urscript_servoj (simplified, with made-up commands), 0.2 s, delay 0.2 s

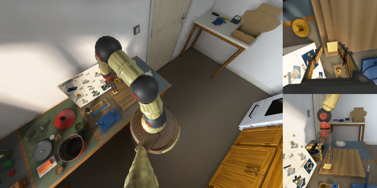R joints 4 24 41 87 0 27 -78, 577 -42 77, 1 0 -100, -96 29 -1, 59. Torso joints 375. Base. Camera 20 145 986, 28 -33 -90, -75 -66 0
servoj([0.0784, 0.4251, 0.7192, 1.5166, -0.0012, 0.4691, -1.3541])
rq_move(142)
set_torso([0.375])
set_base([0.000, 0.000, 0.0000])

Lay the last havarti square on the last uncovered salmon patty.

servoj([0.0530, 0.4182, 0.7302, 1.5333, 0.0057, 0.4543, -1.4399])
